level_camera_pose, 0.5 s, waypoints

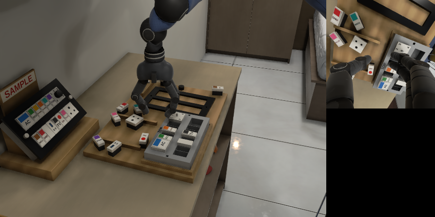R -27 585 916, 1 100 0, 100 -1 -6, 50, tips 0 -36 177, 15 36 179, -15 37 179. Base. Camera 697, -1 54 84, 100 1 0
R493646479501600500600499494050t500500500i500500500m500500500 B500500500

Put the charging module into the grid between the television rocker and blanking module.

R470646458501600501575499566050i500499500m500499500
